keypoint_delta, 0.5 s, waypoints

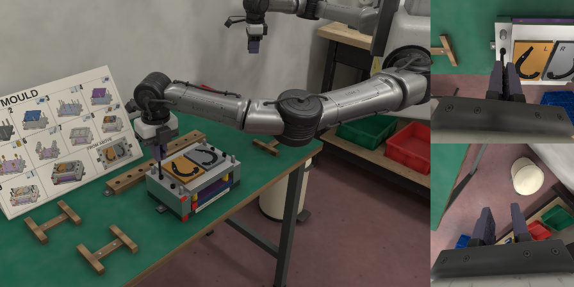R 151 567 1498, 0 100 -1, -4 1 100, 28. L -141 590 827, -2 100 1, 82 1 57, 6. Base. Camera 754, 0 56 83, 100 -1 0

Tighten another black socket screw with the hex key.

R500500500 L500500500476500504526500494 B500500500
